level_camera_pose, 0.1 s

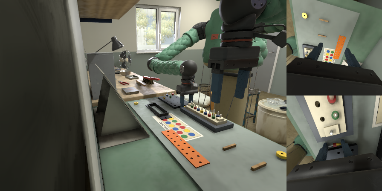R 233 310 778, 0 100 0, -94 0 -35, 42. L 216 121 365, 0 100 0, -93 0 -35, 72. Base. Camera 1193, -1 30 95, 100 3 0
R558577444500600500406500465042 L554530341500600500407500465072 B500500500

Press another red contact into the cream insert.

R558576444500600500406500465036
